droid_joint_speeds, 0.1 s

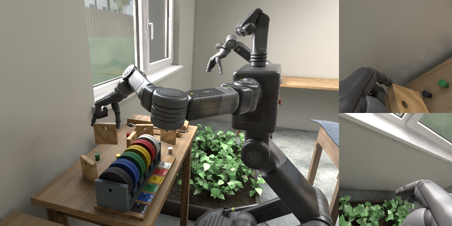R joints 116 98 -73 123 -99 99 -136, 330 -469 305, 0 0 -100, 91 -42 0, 96, tips 15 -12 123, 21 106 124, 4 106 125, -13 107 122, -28 104 102. L joints 99 66 -87 107 52 -88 58, 517 406 197, -3 25 -97, -92 -38 -7, 59, tips 15 3 124, 15 -97 126, 7 -45 63, -10 -42 56, -22 -42 51. Torso joints 254. Base. Camera -74 1033 534, 42 -85 -33, -90 -45 1

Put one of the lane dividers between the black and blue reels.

[0.00, 0.00, 0.00, 0.00, 0.00, 0.00, 0.00, 0.00, 0.000, 0.000, 0.000, 0.000, 0.000, 0.000, 0.000, 0.000, 0.000, 0.000, 0.000, 0.000, 0.000, 0.000, 0.000, 0.10, 0.59, 0.20, 0.05, 0.45, 0.52, -1.12, 0.54, 0.000, 0.000, 0.000, 0.000, 0.000, 0.000, 0.000, 0.000, 0.000, 0.000, 0.000, 0.000, 0.000, 0.000, 0.000, 0.000, 0.000, 0.000, 0.00]
